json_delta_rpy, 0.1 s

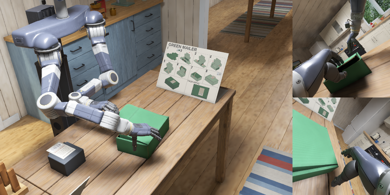R 633 -318 99, 13 16 -98, 62 76 20, 96, tips 15 -10 124, 21 103 125, 4 104 126, -13 105 122, -28 103 103. L 416 -235 112, 73 -3 -69, -69 3 -73, 28, tips 15 -26 124, 21 -69 126, 4 -68 125, -12 -69 121, -28 -71 109. Base. Camera 1124 -1273 959, -38 77 -50, 91 41 -6

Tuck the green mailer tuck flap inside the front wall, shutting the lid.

{"right": {"position": {"x": -0.6, "y": 2.4, "z": -0.5}, "rotation": {"roll": -0.1, "pitch": 0.4, "yaw": 0.3}}, "left": {"position": {"x": -0.1, "y": -0.1, "z": -3.1}, "rotation": {"roll": -0.4, "pitch": 0.5, "yaw": 0.0}, "grip": 0.28}}
